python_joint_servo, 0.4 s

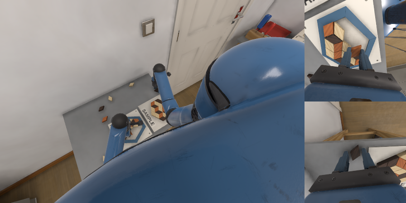R joints 21 13 88 0 -101 -116, 488 -368 23, 0 0 -100, -100 -9 0, 40. L joints -45 -4 115 0 -111 102, 310 -12 59, 1 0 -100, -84 54 -1, 26. Torso joints 702. Base. Camera 83 -36 809, 38 -26 -89, -57 -82 0
right.servo_j([0.359, 0.223, 1.544, 0.002, -1.765, -2.016])
right.gripper.move(0.040)
left.servo_j([-0.782, -0.066, 2.007, -0.002, -1.936, 1.783])
left.gripper.move(0.026)
torso.move(0.702)
base.move(0.000, 0.000, 0.000)

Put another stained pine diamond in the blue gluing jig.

right.servo_j([0.358, 0.222, 1.546, 0.001, -1.766, -2.015])
left.servo_j([-0.780, -0.070, 1.982, -0.001, -1.908, 1.782])
left.gripper.move(0.022)
